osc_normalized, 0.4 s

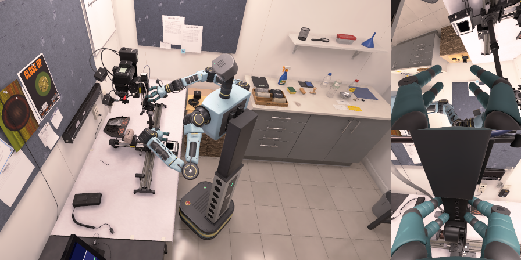R 509 214 550, 60 68 -43, 75 -66 -1, 35, tips 19 -26 130, 19 25 130, -19 23 130, -19 -20 129. L 267 300 428, 27 -74 -62, 94 34 0, 50, tips 19 33 131, 19 -33 131, -19 -33 131, -19 33 131. Base. Camera -536 975 1461, 46 -57 -68, -73 -68 8

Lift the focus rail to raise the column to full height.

[-0.005, -0.002, 0.004, 0.000, 0.000, 0.000, 0.28, 0.000, -0.043, 0.007, 0.000, 0.057, 0.013, 0.000, 0.060, 0.013, 0.000, -0.057, 0.013, -0.003, 0.001, 0.001, 0.000, 0.000, 0.000, 0.10, 0.000, 0.000, 0.000, 0.000, 0.000, 0.000, 0.000, 0.000, 0.000, 0.000, 0.000, 0.000, 0.000, 0.000, 0.000]
